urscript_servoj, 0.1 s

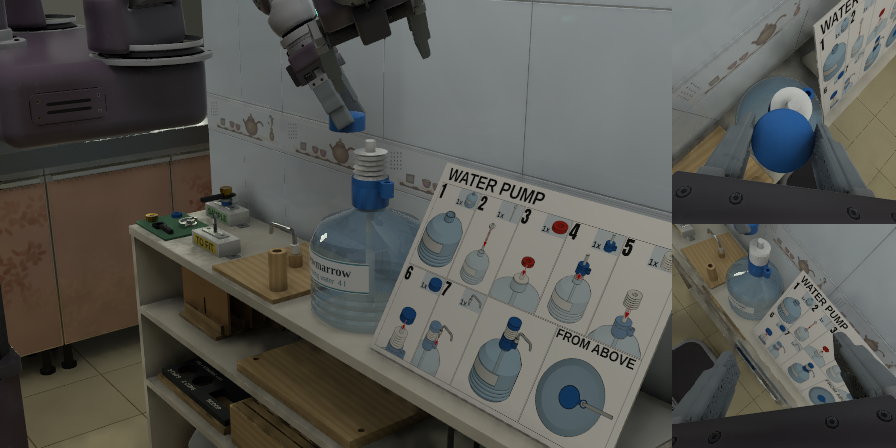R joints 58 -5 32 134 69 47 -5, 299 -281 452, 56 39 -73, 80 -48 36, 94. L joints -13 17 55 83 90 21 55, 475 10 324, 31 -43 -85, -80 -60 2, 57. Torso joints 929. Base. Camera -337 -1069 583, 56 77 -31, 81 -59 -1
servoj([1.0043, -0.0878, 0.5552, 2.3399, 1.2023, 0.8189, -0.0867]) # right
rq_move(0) # right
servoj([-0.2323, 0.2979, 0.9566, 1.4478, 1.5679, 0.3581, 0.9594]) # left
rq_move(101) # left
set_torso([0.929])
set_base([0.000, 0.000, 0.0000])

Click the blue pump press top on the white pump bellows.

servoj([1.0042, -0.0866, 0.5552, 2.3387, 1.2023, 0.8189, -0.0864]) # right
servoj([-0.2507, 0.3231, 0.9361, 1.4360, 1.5647, 0.3497, 0.9807]) # left
rq_move(128) # left
set_base([0.000, 0.000, -0.0001])
